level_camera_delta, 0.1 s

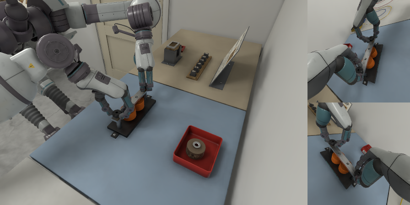R -127 427 423, 0 100 1, 100 0 -9, 22, tips 22 37 152, 34 79 154, 9 80 154. L -38 429 582, 1 100 1, -25 -1 97, 23, tips 21 -36 153, 33 -80 155, 9 -79 154. Base. Camera 1373, 0 67 74, 100 0 0

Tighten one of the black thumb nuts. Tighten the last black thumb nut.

R500502500499540500486t501513497i499493498m500494498 L501500499500540501485t502485495i499508497m500506498
